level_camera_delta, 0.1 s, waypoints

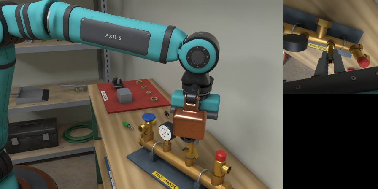R 130 348 540, 0 100 0, 95 0 -32, 13. Camera 494, 0 39 92, 100 0 0

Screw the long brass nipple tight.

R501500501500593500487
